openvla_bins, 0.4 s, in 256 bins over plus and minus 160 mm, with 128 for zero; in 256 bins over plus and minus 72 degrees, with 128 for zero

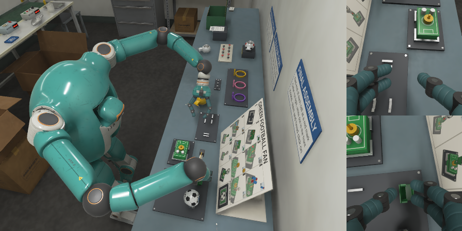R 105 241 936, 15 31 94, 96 17 -21, 18, tips 0 -19 146, 12 17 147, -12 17 146. L 132 -5 1150, -8 98 20, -97 -12 19, 37, tips 0 28 145, 12 -26 147, -12 -27 147. Base. Camera 936, -6 -70 -72

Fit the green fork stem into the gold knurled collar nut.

129 129 128 128 127 128 37 128 128 128 128 128 128 128 128 128 128 128 128 128 128 128 75 128 128 128 128 128 128 128 128 128 128 128 128
